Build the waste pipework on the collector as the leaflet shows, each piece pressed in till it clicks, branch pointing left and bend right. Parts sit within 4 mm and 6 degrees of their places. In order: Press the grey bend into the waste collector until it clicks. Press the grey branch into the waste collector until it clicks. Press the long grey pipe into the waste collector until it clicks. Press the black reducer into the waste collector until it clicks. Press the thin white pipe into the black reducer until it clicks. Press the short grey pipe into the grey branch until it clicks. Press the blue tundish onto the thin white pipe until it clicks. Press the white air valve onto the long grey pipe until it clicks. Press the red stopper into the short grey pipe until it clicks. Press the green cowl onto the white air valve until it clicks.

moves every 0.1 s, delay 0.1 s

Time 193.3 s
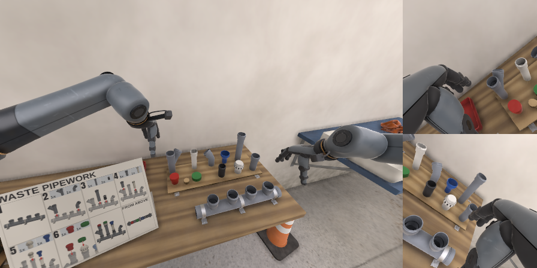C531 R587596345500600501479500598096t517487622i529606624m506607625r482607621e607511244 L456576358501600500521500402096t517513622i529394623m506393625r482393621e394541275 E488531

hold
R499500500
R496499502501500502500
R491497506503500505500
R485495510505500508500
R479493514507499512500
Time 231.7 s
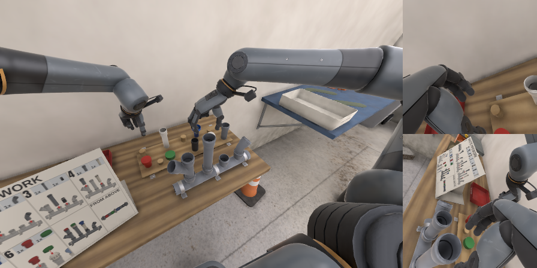C541 R504579350501600501400501491057t516509624i527583624m506583624r487540564e597521301 L434596366500600500573500432056t517489624i527417625m506417625r487460566e417511275 E481541

R487531539500504500500t500502500e474504526 L513506522500514500500
R487536538500504500500 L518508531500521500500
R488538537500504501500 L522511536500525500500
R488541535500504501500 L523514537500526500500
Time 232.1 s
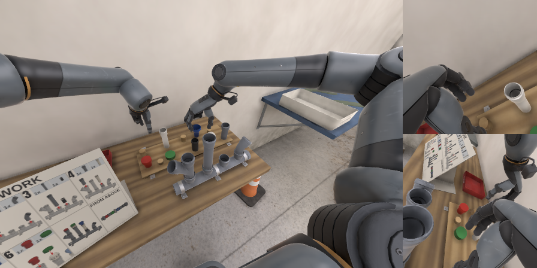C541 R498594367501600500400501497056t516510623i527583624m506583624r487540566e585525313 L441599378499600499551500414056t517489624i527417625m506417625r487460566e419520280 E481541

R489542533501504500500e473517522 L521518534500525499500
R489542532501504500500 L518519530501523499500
R490541529501504501500 L512516520501517500500
R492540525500503501500 L507512511501511500500
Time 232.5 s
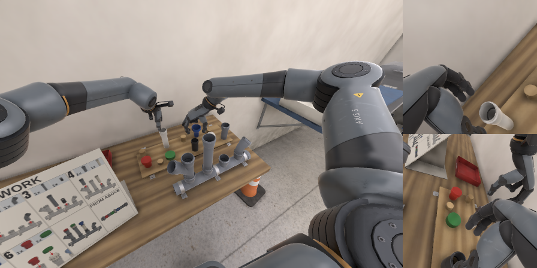C542 R494612381500600499400500502056t516511623i527583624m506583624r487540566e574535321 L449607390499600499520499402056t517489624i527417625m506417625r487460566e422535287 E481541

R494531517501503500500 L504505505501506499500
R497521509501502500500 L501501501
R499509504
hold
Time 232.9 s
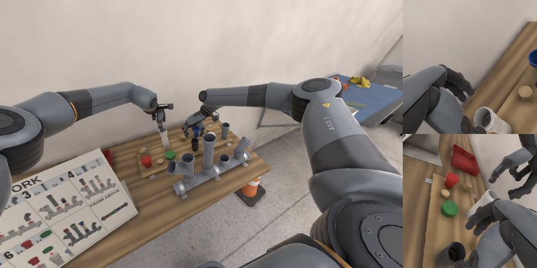C541 R492622386500600500400500505056t516511623i527583624m506583624r487540566e568542325 L450609392500600500515500401056t517489624i527417625m506417625r487460566e422538287 E481541

R500500500
hold
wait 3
R501500500e499498500
Re498497500
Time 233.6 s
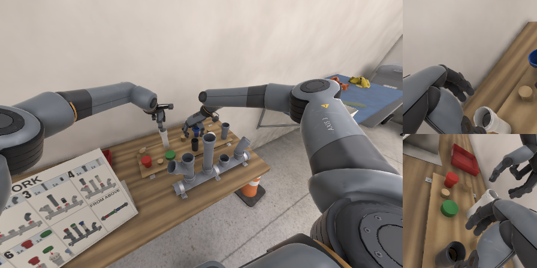C541 R492622386500600500400500505056t516511623i527583624m506583624r487540566e568542325 L450608392500600500515500401056t517489624i527417625m506417625r487460566e422538287 E481541

R500500500
hold
hold
R500502500
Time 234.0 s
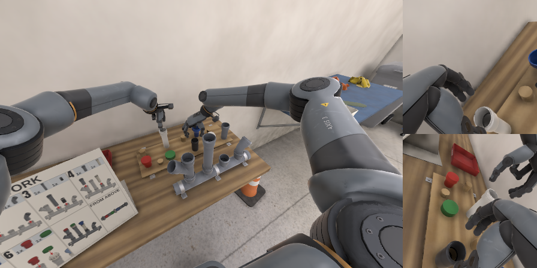C541 R492622386500600500400500505056t516511623i527583624m506583624r487540566e568541325 L450608392500600500515500401056t517489624i527417625m506417625r487460566e422538287 E481541

R500504500
R500508500
R501512500
R501516500
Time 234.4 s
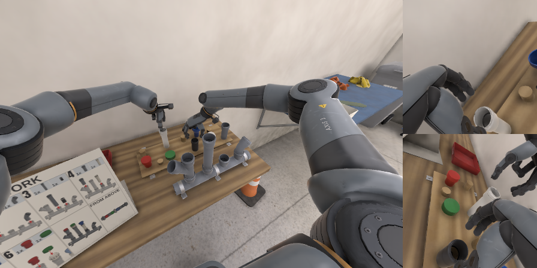C541 R492625387500600500400500505056t516511623i527583624m506583624r487540566e567543325 L450608392500600500515500401056t517489624i527417625m506417625r487460566e422538287 E481541

R500519500
R500519500
R500517500t500503500i500497500m500498500
R500513500t500508500i499491500m500492500
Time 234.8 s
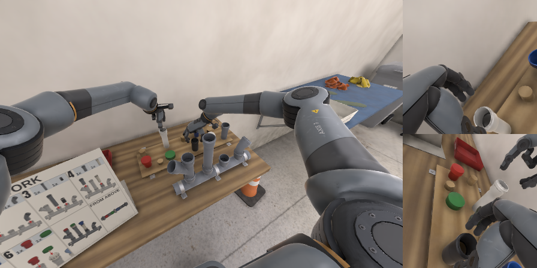C541 R492633387500600500400500505055t516511623i527582624m506582624r487540566e566548326 L450608392500600500515500401056t517489624i527417625m506417625r487460566e422538287 E481541

R500509500t500512500i499488500m500488500
Rt500511500i499488500m500488500
Rt500510500i499488500m500488500
Rt501505499i500497499m500498499
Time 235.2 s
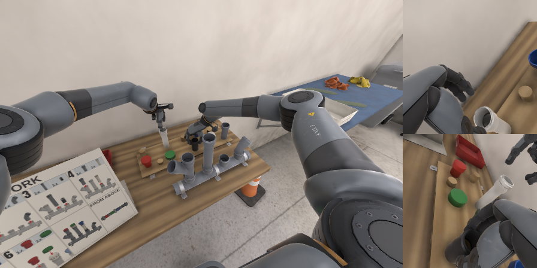C541 R492636387500600500400500505035t516519624i526571625m506571625r487540566e565550326 L450608392500600500515500401056t517489624i527417625m506417625r487460566e422538287 E481541

Rt503524493i499491497m500492496r500501498
Rt505541484i499484494m500485492r500500497
Rt505543482i498479493m500481492
Rt505542482i498475492m500477491r500500497
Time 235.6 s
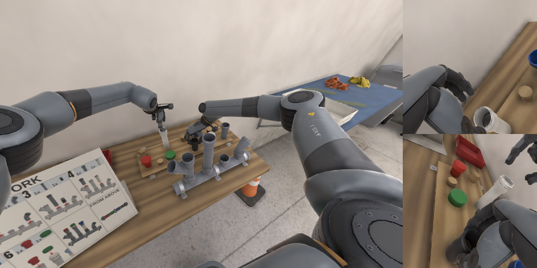C541 R492636387500600500400500505032t516523623i526571624m506572624r487540564e565549326 L450608392500600500515500401056t517489624i527417625m506417625r487460566e422538287 E481541

R500495499r500500497e500495500
R500489499e501490499
R501477499r500500497e506485497
R503467497e510481496
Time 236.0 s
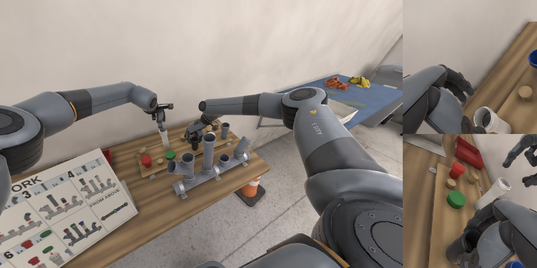C541 R493631386500600500400500505032t515523623i526570624m506571624r487540561e567546326 L450609392500600500515500401056t517489624i527417625m506417625r487460566e422538287 E481541

R508459493e516474492
R514457486t507543481r500501498
R520460480 L500499499
R526466474
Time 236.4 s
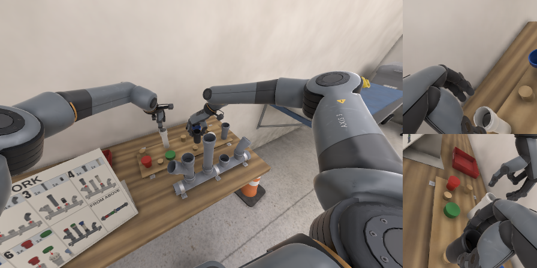C541 R498613381500600500400500505032t515523623i526570624m506571624r487541558e577534320 L450609392500600500515500401056t517489624i527417625m506417625r487460566e422538287 E481541

R531474470r500501499
R535481467e538484470
R537489465e537488467
R536495464
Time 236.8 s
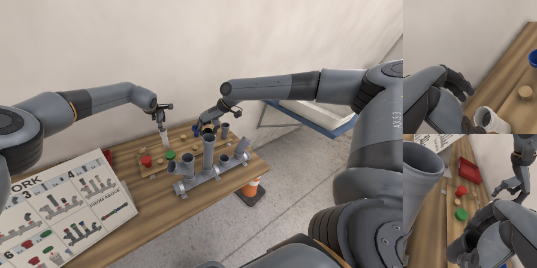C541 R513604367500600501400500505032t515523623i526570624m506571624r487542557e594528307 L450609392500600500515500401056t517489624i527417625m506417625r487460566e422538287 E481541

R535502466
R531507470
R523510478
R513509487
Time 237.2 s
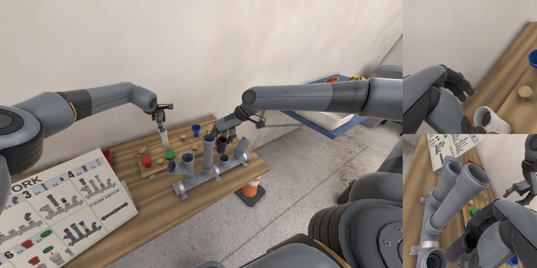C541 R526606354500600500400500505032t515523623i526570624m506571624r487542557e606529294 L450608392500600500515500401056t517489624i527417625m506417625r487460566e421538287 E481541

R505505495
R501502499
hold
hold
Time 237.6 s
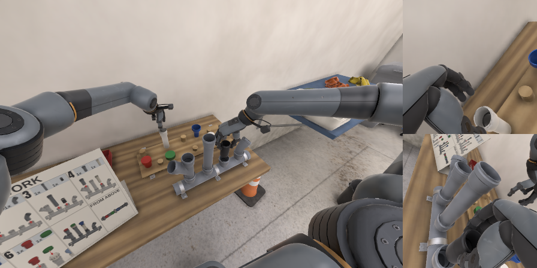C541 R527608352500600500400500505032t515523623i526570624m506571624r487542557e607529292 L450609392500600500515500401056t517489624i527417625m506417625r487460566e422538287 E481541

R501501499t508543481r500501499
R501502499
R501504499
R501506499
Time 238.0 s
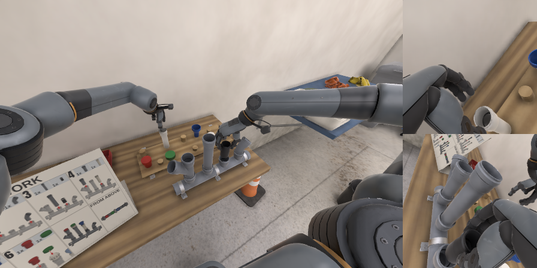C541 R528609352500600500400500505032t516523623i526570624m506571624r486543556e607529292 L450609392500600500515500401056t517489624i527417625m506417625r487460566e422538287 E481541

R501508499
R500509499
R500510499
R500512500
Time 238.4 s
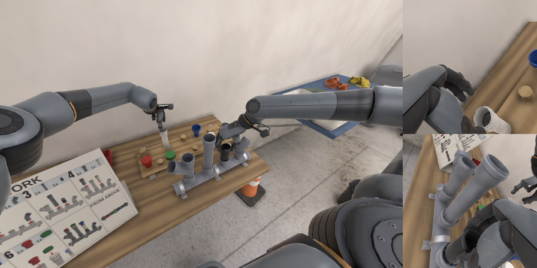C541 R528613352500600500400500505032t516522623i526570624m506571624r486543556e607530293 L450609392500600500515500401056t517489624i527417625m506417625r487460566e422538287 E481541

R500514500
R500516500
R500516500
R500515500
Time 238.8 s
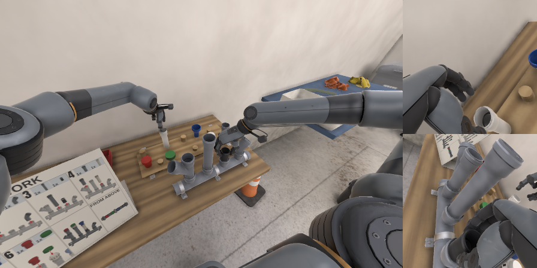C541 R528620352500600500400500505032t516522623i526570624m506571624r486543556e605531296 L450609392500600500515500401056t517489624i527417625m506417625r487460566e422538287 E481541

R500514500
R501516498499500500500e495501507
R501517499
R500517500 L499503503
